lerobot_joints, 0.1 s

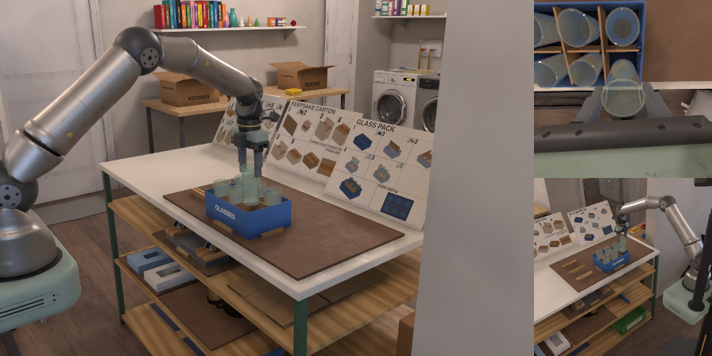R joints 8 44 20 75 -15 64 9, 661 42 201, 0 0 -100, 7 -100 0, 55. Torso joints 587. Base. Camera -97 -1024 614, 58 75 -32, 79 -61 -1
{"j1.pos": 7.9, "j2.pos": 43.7, "j3.pos": 20.0, "j4.pos": 74.5, "j5.pos": -15.3, "j6.pos": 64.2, "j7.pos": 9.5, "grip.pos": 50, "t1.pos": 586.5, "forward.pos": 0.0, "left.pos": 0.0, "turn_left.pos": 0.0}

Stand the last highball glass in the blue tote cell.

{"j1.pos": 7.7, "j2.pos": 45.8, "j3.pos": 19.2, "j4.pos": 76.5, "j5.pos": -15.8, "j6.pos": 60.2, "j7.pos": 9.9, "grip.pos": 40, "t1.pos": 586.5, "forward.pos": 0.0, "left.pos": 0.0, "turn_left.pos": 0.0}
